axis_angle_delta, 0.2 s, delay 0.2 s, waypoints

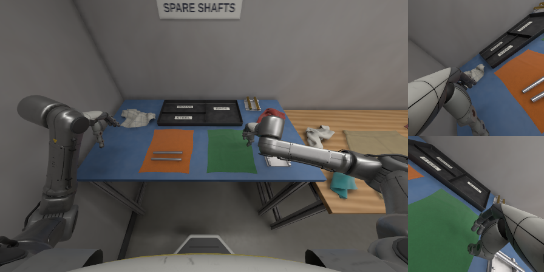R 592 -226 79, 0 0 -100, 100 0 0, 30, tips 15 28 134, 25 73 135, 6 74 135, -11 75 132. L 535 411 193, 0 0 -100, -100 0 0, 104, tips 9 10 133, 25 -112 135, 6 -113 135, -11 -113 131. Base. Head 0 48. Camera 134 0 629, 67 0 -75, 0 -100 0

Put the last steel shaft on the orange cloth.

right position: 1.4 -9.2 -0.1; rotation: -0.16 -0.04 0.99 0.7; gripper: 3.0; thumb: 0.0 0.0 0.0; middle: 0.0 0.0 0.0; ring: 0.0 0.0 0.0
left position: 0.0 0.0 0.0; rotation: 0.88 -0.44 -0.17 0.1
base: -0.1 0.0 0.0
head: -0.2 0.0
